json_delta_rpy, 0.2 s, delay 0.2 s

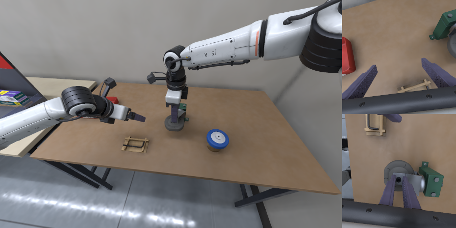R 509 -18 126, 0 0 -100, 98 -19 0, 18. L 524 190 117, 55 -16 -82, -28 -96 0, 121. Base. Head 0 46. Camera 151 0 521, 69 0 -72, 0 -100 0

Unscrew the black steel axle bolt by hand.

{"right": {"rotation": {"roll": 0.0, "pitch": -0.1, "yaw": 17.2}, "grip": 0.06}}
